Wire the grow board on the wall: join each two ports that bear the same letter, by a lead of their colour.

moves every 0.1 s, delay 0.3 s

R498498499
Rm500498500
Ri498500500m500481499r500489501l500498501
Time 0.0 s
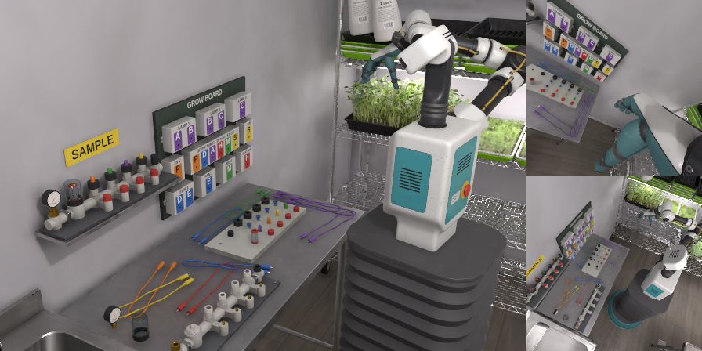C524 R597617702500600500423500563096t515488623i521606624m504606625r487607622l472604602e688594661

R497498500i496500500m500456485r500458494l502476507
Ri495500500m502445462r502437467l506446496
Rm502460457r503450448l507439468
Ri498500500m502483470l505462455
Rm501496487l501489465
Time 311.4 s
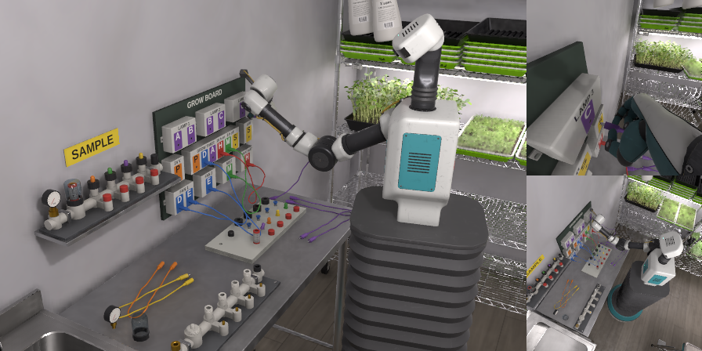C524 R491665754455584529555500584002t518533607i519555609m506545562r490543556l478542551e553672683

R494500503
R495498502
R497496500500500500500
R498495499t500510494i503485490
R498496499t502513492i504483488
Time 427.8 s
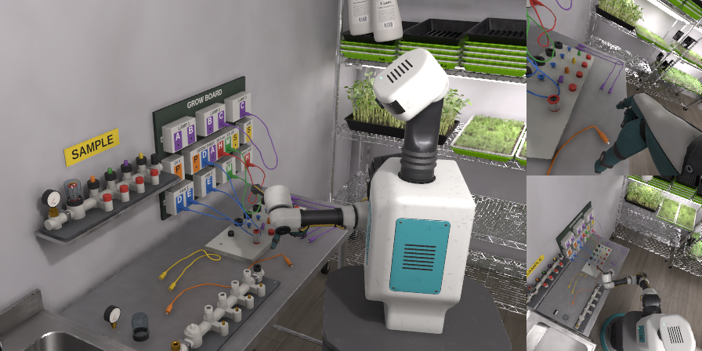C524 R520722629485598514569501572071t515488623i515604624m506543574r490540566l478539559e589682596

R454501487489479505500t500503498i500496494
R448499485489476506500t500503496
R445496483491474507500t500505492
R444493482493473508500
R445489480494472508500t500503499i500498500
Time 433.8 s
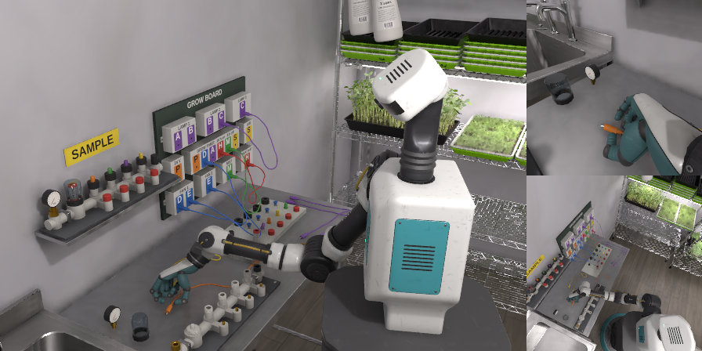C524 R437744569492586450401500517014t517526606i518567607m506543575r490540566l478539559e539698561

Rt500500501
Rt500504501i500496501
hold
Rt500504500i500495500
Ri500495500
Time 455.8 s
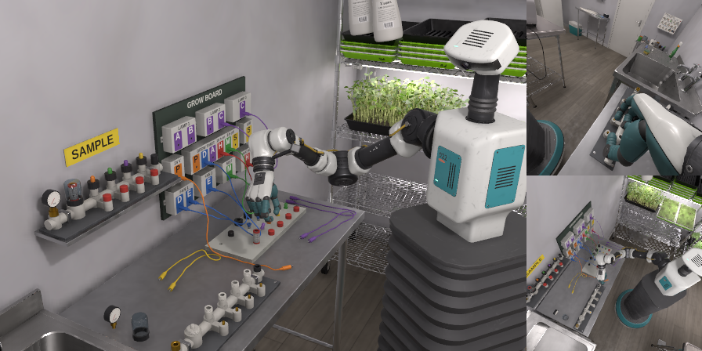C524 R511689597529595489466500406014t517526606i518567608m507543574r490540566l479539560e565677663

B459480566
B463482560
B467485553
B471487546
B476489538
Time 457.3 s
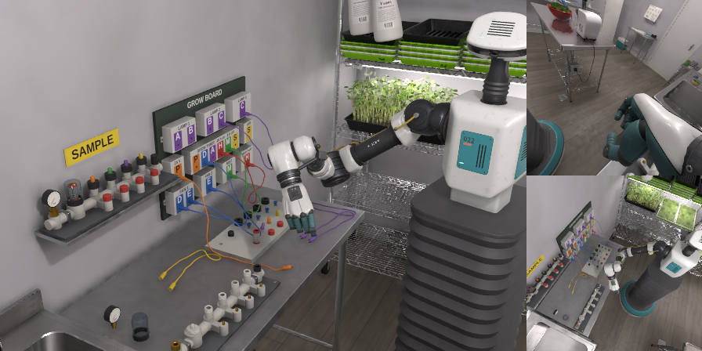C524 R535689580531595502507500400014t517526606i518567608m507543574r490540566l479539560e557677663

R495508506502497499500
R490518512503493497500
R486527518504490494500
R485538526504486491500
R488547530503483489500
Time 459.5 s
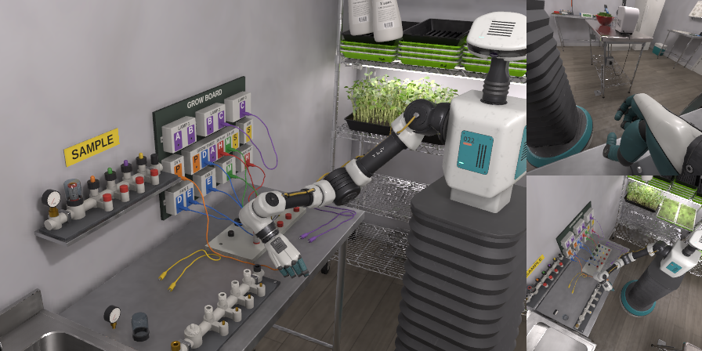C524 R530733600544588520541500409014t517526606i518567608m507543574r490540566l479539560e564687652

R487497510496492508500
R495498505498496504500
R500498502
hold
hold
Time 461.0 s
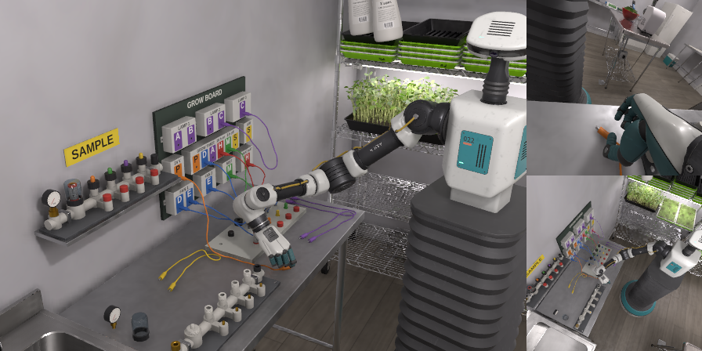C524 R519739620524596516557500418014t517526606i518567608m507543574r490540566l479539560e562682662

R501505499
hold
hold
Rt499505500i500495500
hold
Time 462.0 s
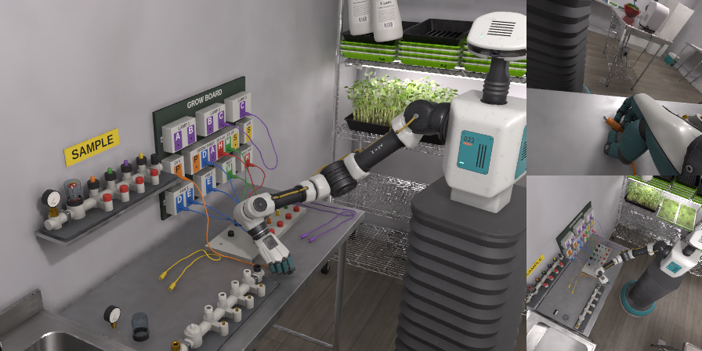C524 R518747622523596516557500418007t518531606i518562607m507543574r490540566l479539560e562684659

Rt500504500i500495500
Rt500501499i500498499
Rt500506497i501494496m500500498r500500498l500501498
Rt501510495i502491494m500500497r500500497l501500497
Rt501510495i502490494m500500497l501500497
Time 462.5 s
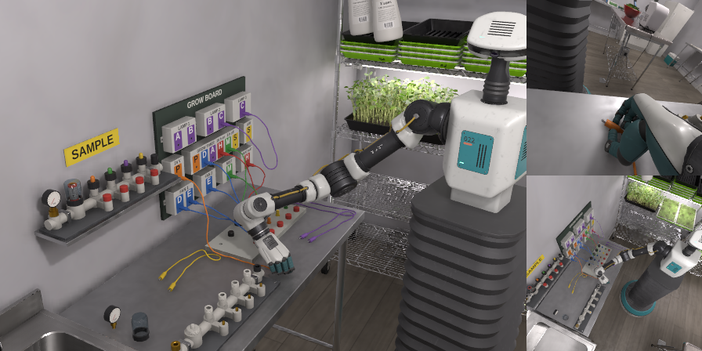C524 R519747621524596516557500418002t518533606i519557608m507543574r490540566l479539560e562684659

R502499500t501511496i502489495m500500497r500500497l501500497
R502495500t501510496m500500497r500500497
R502491500m500500497r500500497l500500498
R501486499t501509496i502491495m500500497r500500497l500500498
R501483500t501505498i501494497m500500497l500500498
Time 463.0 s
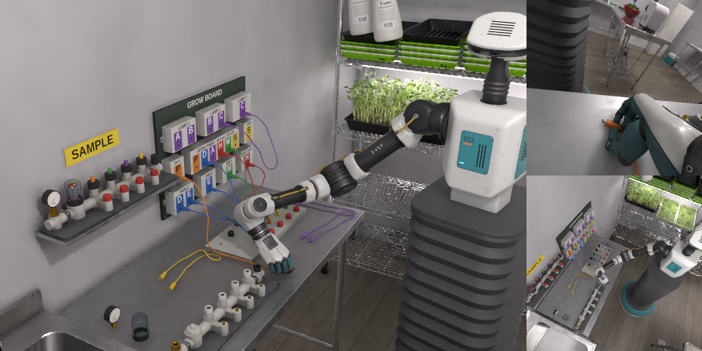C524 R519747622524596516557500418000t518534605i519556607m507543570r490540562l479539556e562684659

R502478500t500504498i500495497m500500497r500501497l500501498
R502474500m500500497l500501498
R501471500t501504498m500501498
R501474500m500501498r499501499l500501499
R501480499
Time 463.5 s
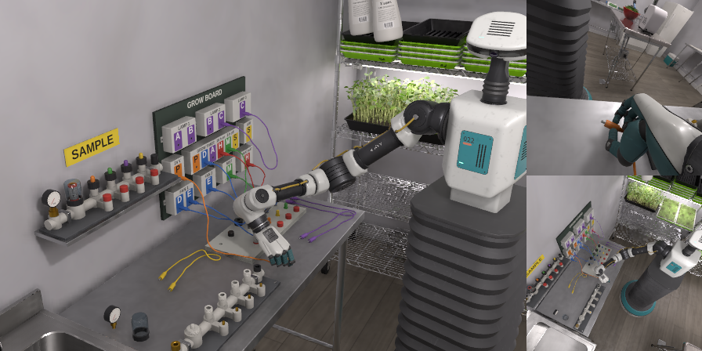C524 R519739622524596516557500418001t517534606i519557608m507543565r491541558l479540553e562682664

R501486499
Rm500501500r500501499l500501499
R502496500
hold
hold
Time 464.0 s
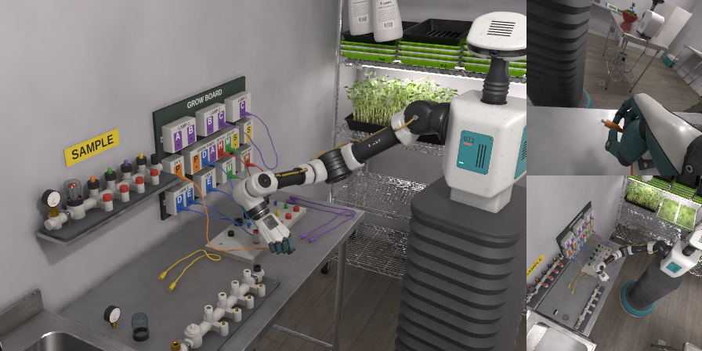C524 R518729622523596516557500418002t518534606i518557608m507544563r490542557l478541551e560677669

R500494498500501500500t500505497i501494497r500501500l500500501
R498488495500502500500t501509495i502490494
R496478491500504501500t501511495i502489494
R495469487500506501500t501511494i502488493
R495458483499508501500l501500500
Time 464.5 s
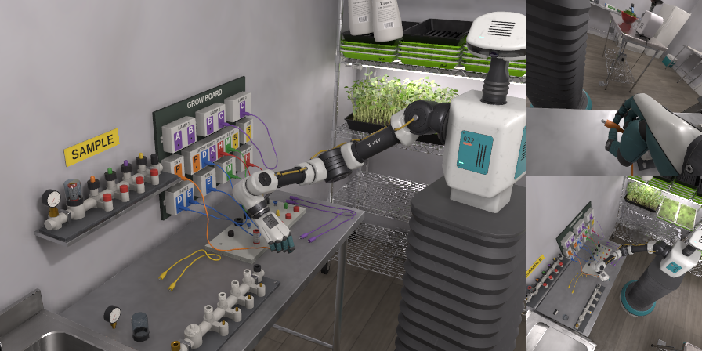C524 R518728621524596516556500417002t518534606i518557608m507545563r490543556l478542551e560677670

R495451479499509501500i501489494
R494448475500510500500
R494451471501512500500t504511494
R493453466501513499500
R492454465500514499500
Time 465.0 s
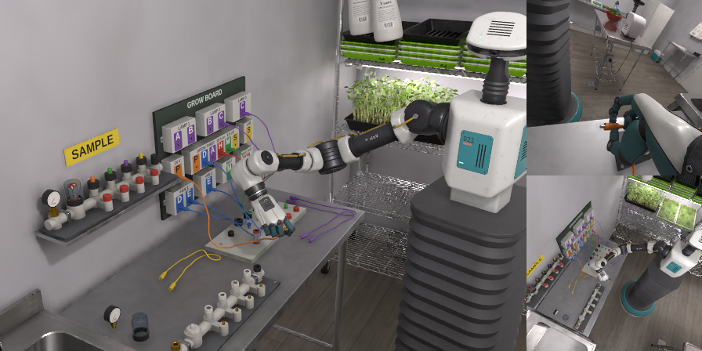C524 R515709613524596513545500411000t515535606i526554607m507545563r490543556l478542551e556671671

R491455464500514499500t505511494i495490493
R492457466500513499500
R495462471500511499500
R497467477500510499500t504511494i501489494
R499476485500507499500
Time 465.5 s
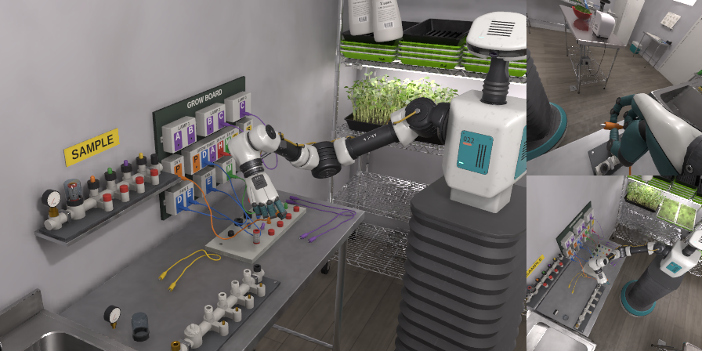C524 R511685595528596507523501403000t517535606i522555608m507545563r490543556l478542551e550668659

R500485491499504499500
R501492496
hold
hold
hold
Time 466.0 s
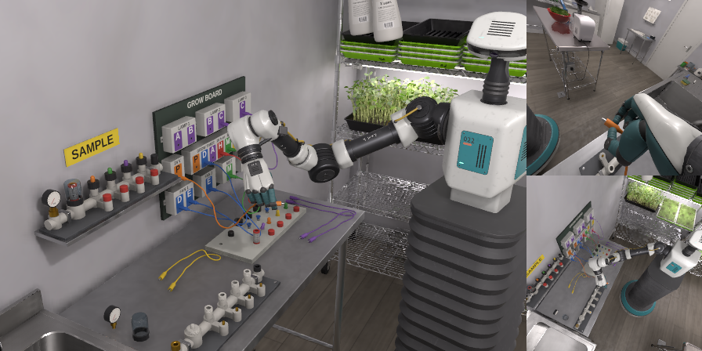C524 R509673586531595503510500400001t520535606i519556608m507545563r490543556l478542551e547666647

R502498500
R502493500e500494500
R502486500e500487500
R501481500t500511495e500481500
R502483500e501483501
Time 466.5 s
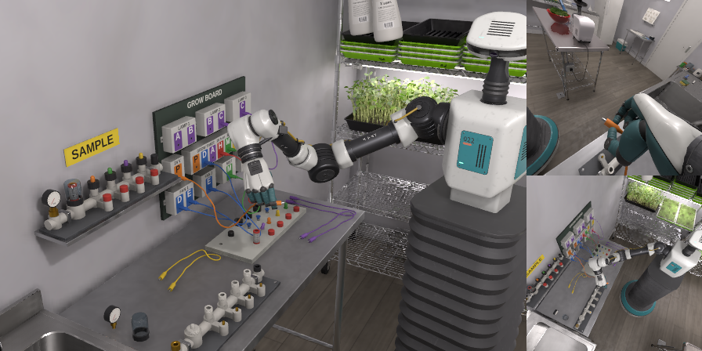C524 R509673586531595503510500401001t520535606i519556608m507545563r490543556l478542551e547666647

R502490500e500489500
hold
hold
hold
hold
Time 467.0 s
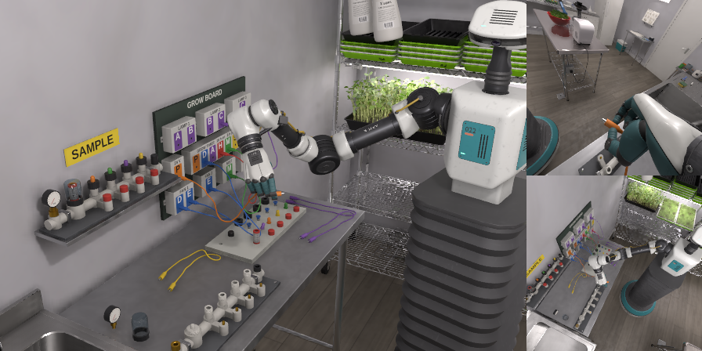C524 R509666585531595503510500401001t519534606i519556608m507545563r490543556l478542551e547659647

hold
B501500497
B504502491
B508503483
B512505475
B516506467
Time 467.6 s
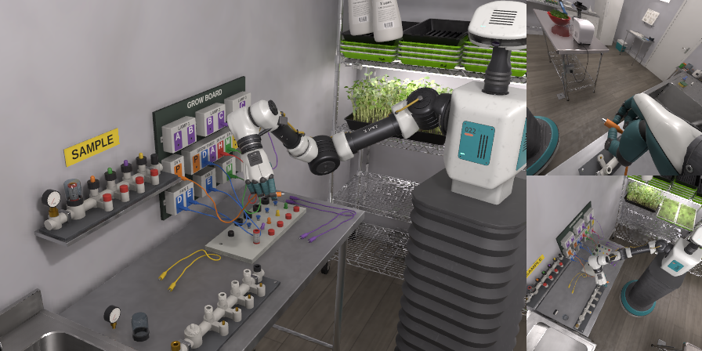C524 R509666586531595503510500400001t519534606i519556608m507545563r490543556l478542551e547659647

B519507459
B522508452
B525509445
B529510439
B531511434
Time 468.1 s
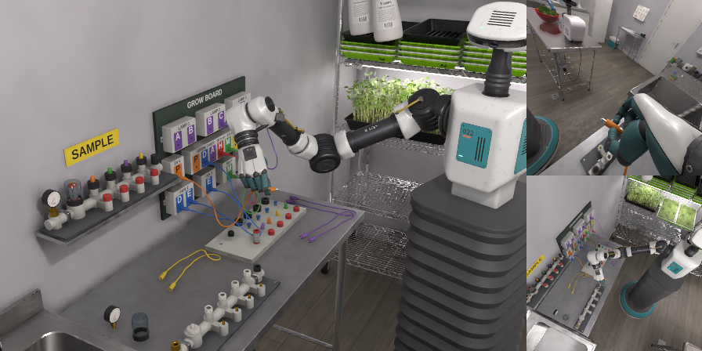C524 R504666594531595500500500400001t519534606i519556608m507545563r490543556l478542551e548659651

B533512428
B535512424
B538512420
B539512418
B540513416
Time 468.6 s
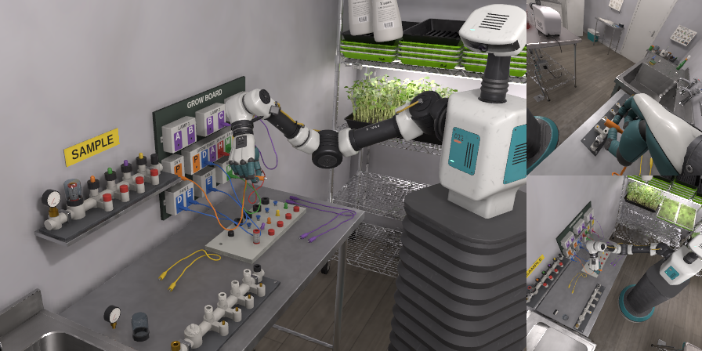C524 R497666614530595493477500403001t519534606i519556608m507545563r490543556l478542551e553659660

Rt500511495i503488493 B540513414
B540513413
B540513414
B540513416
R502498499501500500500 B539513417
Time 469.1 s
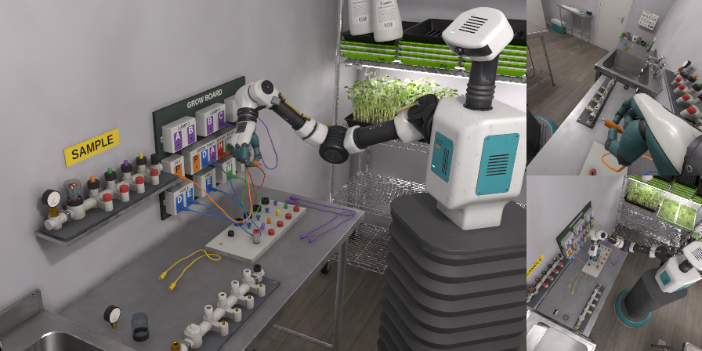C524 R494666643526595484449500414001t519534606i518556608m507545563r490543556l478542551e561659670

B537512421
B536512424
B533511429
B531510433
B528510439
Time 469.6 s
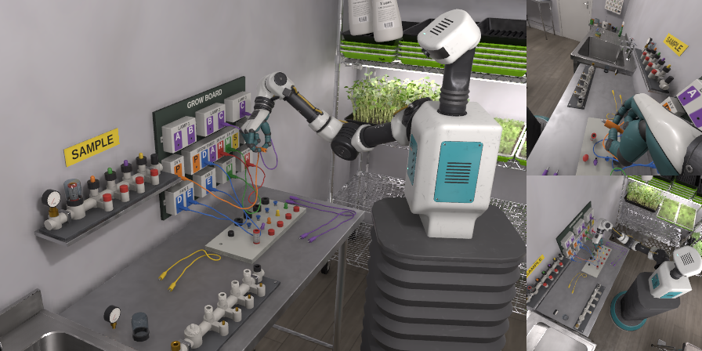C524 R501666672521595477425500433001t518534606i519556608m507545563r490543556l478542551e572659677

R501498499 B525509445
B522508452
B519507459
B516506467
B512504475
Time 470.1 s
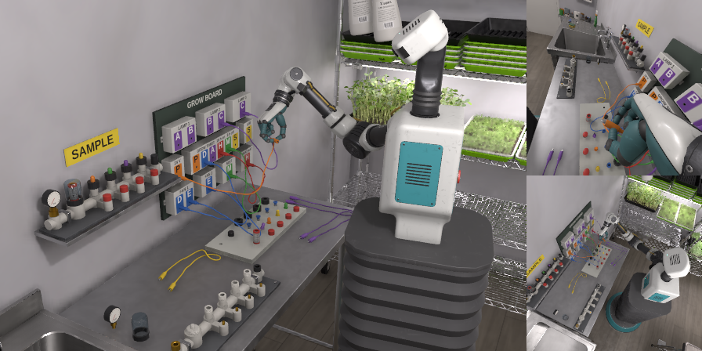C524 R511666692515595473412500453001t518534606i519556608m507545563r490543556l478542551e583659680

B508503483
B503502491
hold
hold
hold
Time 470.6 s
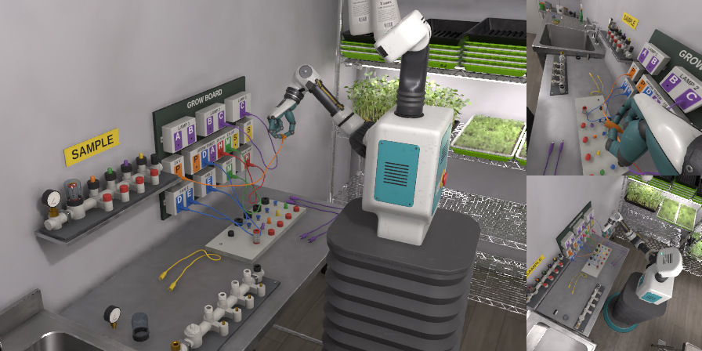C524 R518666700512595472407500463001t518534606i519556608m507545563r490543556l478542551e587659680

hold
hold
R498500497501502499500
R497501495502505497500
R493503492503511495500
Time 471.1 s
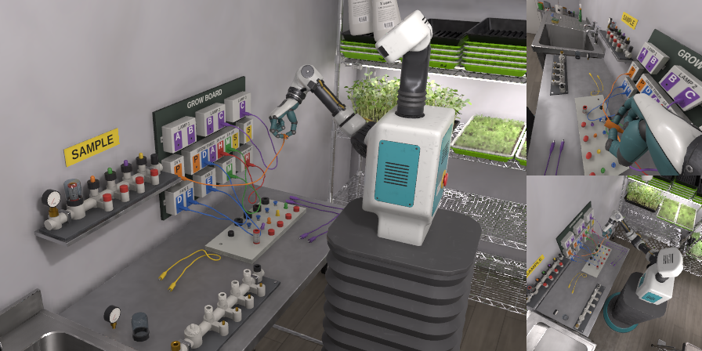C524 R519666700511595472407500464001t518534606i519556608m507545563r490543556l478542551e587659680

R489504490504516494500
R484505487504521494500
R481504485505525495500
R481501485505528498500t501512494i503487492
R482498486504529500500t501515492i503485490
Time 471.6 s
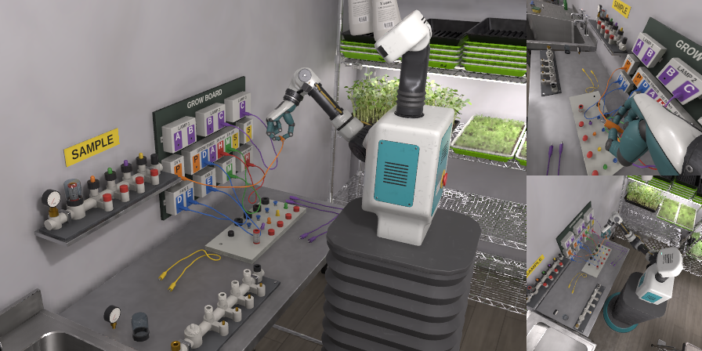C524 R516668698513595473403507478001t518534606i519556608m507545563r490543556l478542551e586662678

R483496488502529503500t502517490i504483488
R482496491500529505500t502520488i504481486
R482497494499529506500t503522487i504480485
R482498496498528506500t504523485i505478482
R482499497497528507500
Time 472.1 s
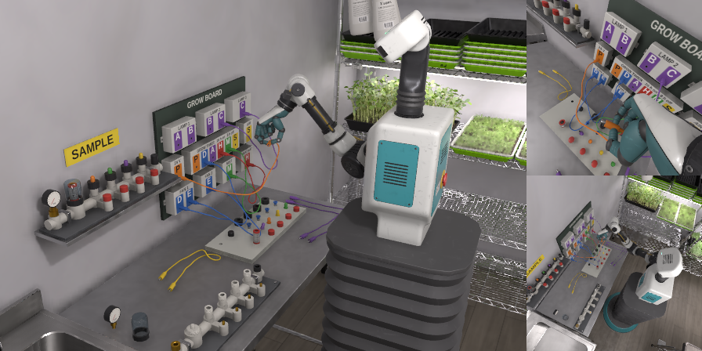C524 R505669692503597475404510527001t517535606i519555608m507545563r490543556l478542551e579673668

R482501498496529507500t503521487i504480484l500500499
R483503499496529506500t504523485i505478482
R483505499496529505500
R482506497497529505500
R481508494497529504500
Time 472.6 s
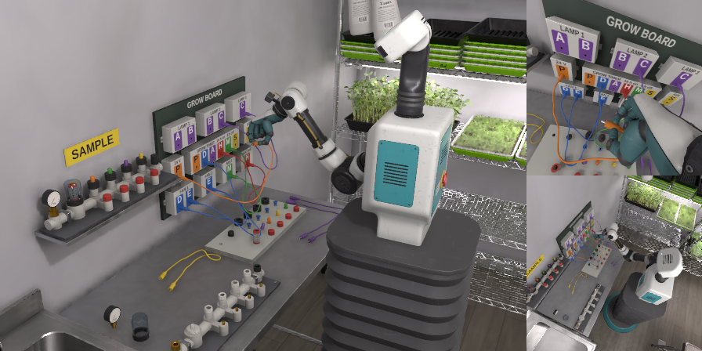C524 R495669690478594474430503571000t517535606i519556608m507545563r490543556l478542551e569681655

R480509491497529502500
R479509488498529501500
R477509485500529501500t504521487i505480484
R475509483502529501500t504523485i505478482
R472510484503528501500t504521487i505480484
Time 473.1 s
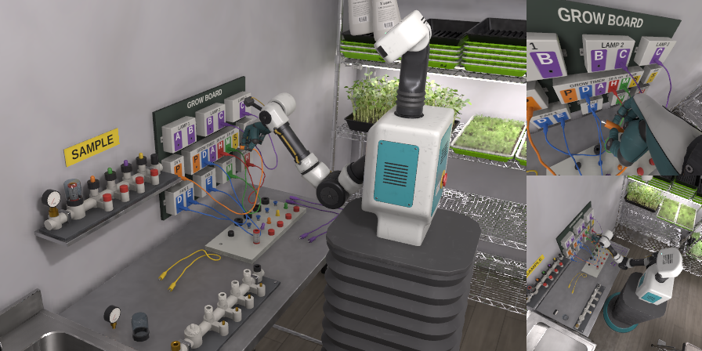C524 R484673689460590484475505597000t517535606i519556608m507545563r490543556l478542550e555683635

R468512486504526502500t503517491i504483488m500500499r500501499
R468518493504523503500t502513493i503486491m500500498r499501498
R471522500504520504500t502510495i503489493m500500499
R475524505504516504500r499500500
R479522505503513504500m500500501
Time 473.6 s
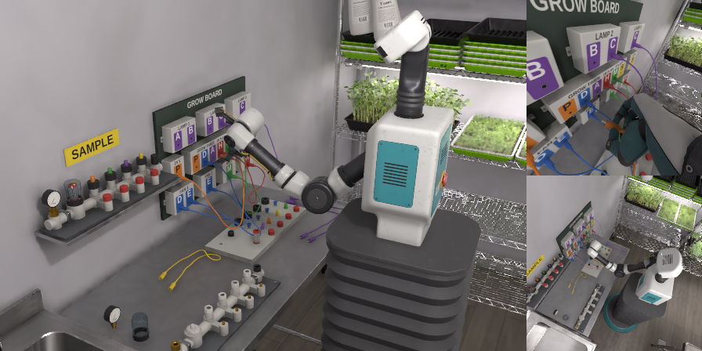C524 R470679683456589508525503597000t517535606i519556608m507545563r490543556l478542550e542677615

R485518504502509504500t502512494i503487492r500500501
R488513503502506503500i503488492
R491506503501503502500t501511495i502489493
R494502502
R497499501
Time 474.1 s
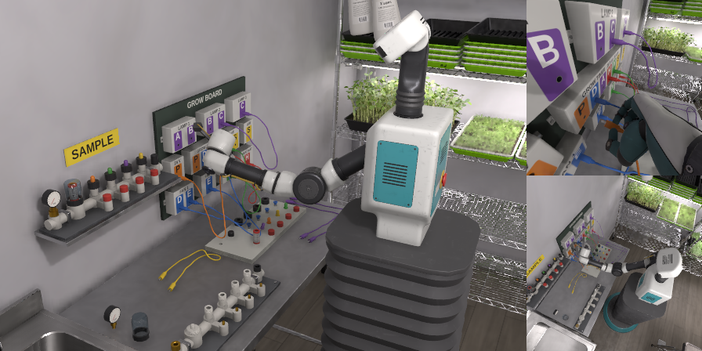C524 R457691685455585526550500587001t518534606i519556608m507545562r489544555l478542550e536670616

R499499499500500500500
Rt505511494
hold
hold
R500499500501502501500i495490493
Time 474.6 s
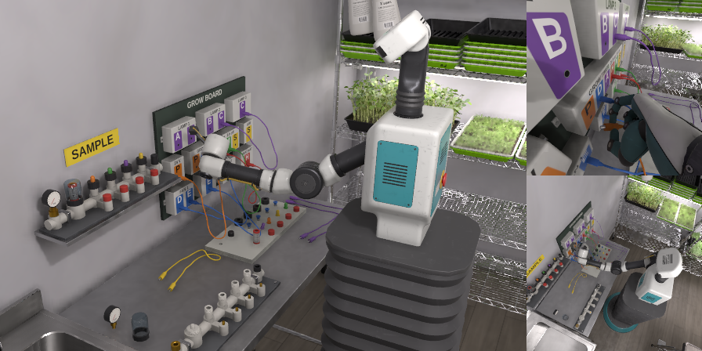C524 R454694687454584528552500585000t515535606i526554607m507545562r490544556l478542550e534667618

R498501503501503502500
R496502506502505502500
R495503508503506503500t505512494
R495503508503506503500
R495503507502505503500
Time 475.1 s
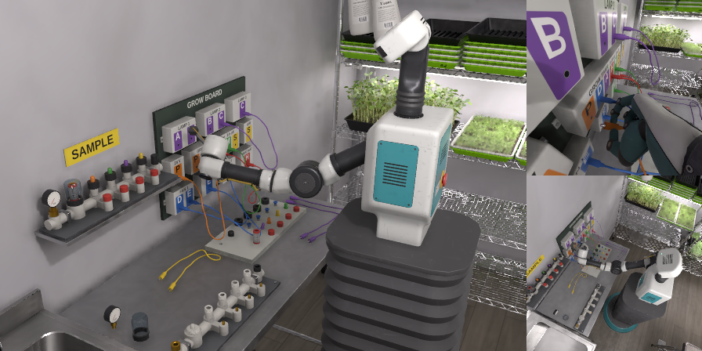C524 R453694687454584529554500584000t516535606i523555608m507545562r490544556l478542550e534666619

R494501506501503502500t501514493i499487493
R494501507t502516491i500485491
R496501505t502519489i501483488
R499500503499500501500t504521488i503480486
R500499502t505523486i505478483
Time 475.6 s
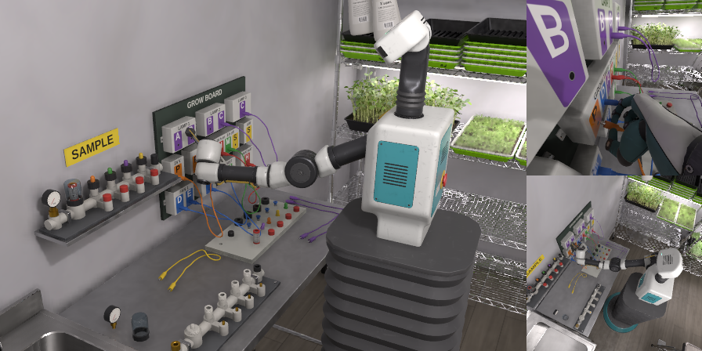C524 R450696691453580538562499579001t518534606i521555608m507545562r490544556l478542550e530659622

Rt506524484i505477481
R499498501
R499497501
R499496500
R499495500
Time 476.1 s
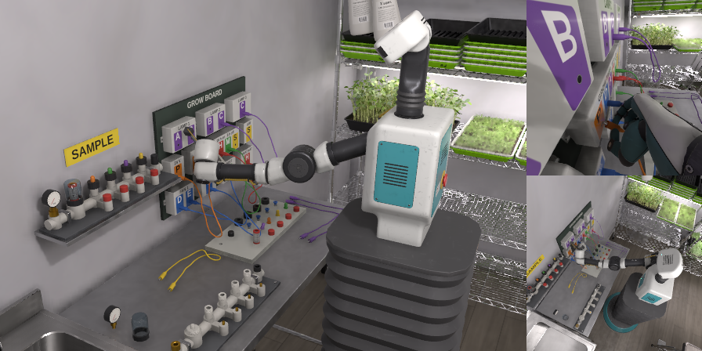C524 R449695692453580538562499578000t515535605i519555609m507545562r490544556l478542550e529656623

hold
R498495499
R498495498
R498494497
R497493497
